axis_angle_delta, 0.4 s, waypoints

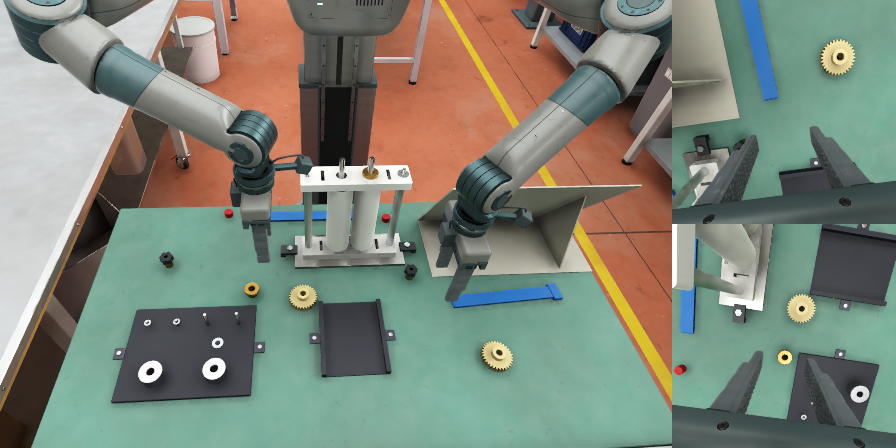R 556 -194 933, -1 0 -100, 100 1 -1, 57. L 625 177 887, 0 0 -100, 100 0 0, 72. Base. Camera 1111 -111 1602, -67 7 -74, 7 100 4

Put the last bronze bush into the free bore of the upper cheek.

right position: 0.7 -4.1 -9.9; rotation: 0.09 -0.69 -0.71 0.7
left position: 0.0 0.0 0.1; rotation: 0.86 -0.36 0.35 0.1
base: 0.0 0.0 0.0
